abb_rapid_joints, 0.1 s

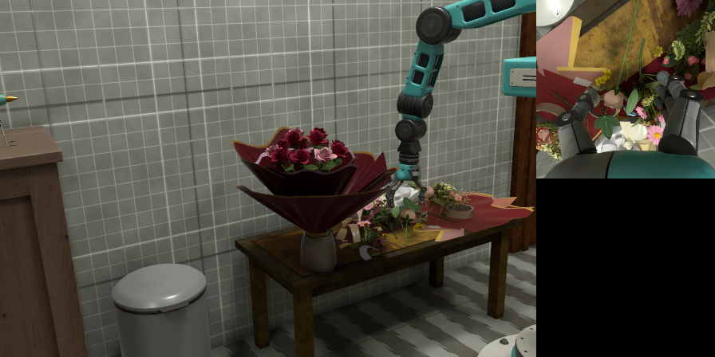R joints -21 97 76 -1 5 -44, 457 175 104, 4 4 -100, 43 90 5, 78, tips 0 -47 122, 19 46 123, 0 46 124, -19 46 123. Camera -715 1235 604, 86 -43 -25, -46 -89 -6
MoveAbsJ [-20.9,96.5,75.5,-1.4,5.2,-43.7], vmax, fine, tool0;
g_MoveTo 77.7;
Set_thumb [0.0,-46.5,122.0];
Set_index [19.3,45.5,123.4];
Set_middle [0.0,46.0,123.7];
Set_ring [-19.3,45.6,123.3];

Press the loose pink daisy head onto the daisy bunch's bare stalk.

MoveAbsJ [-19.2,96.7,73.6,-1.0,7.4,-61.9], vmax, fine, tool0;
g_MoveTo 71.0;
Set_thumb [0.0,-42.6,122.0];
Set_index [19.3,41.5,123.4];
Set_middle [0.0,43.0,123.7];
Set_ring [-19.3,41.7,123.3];
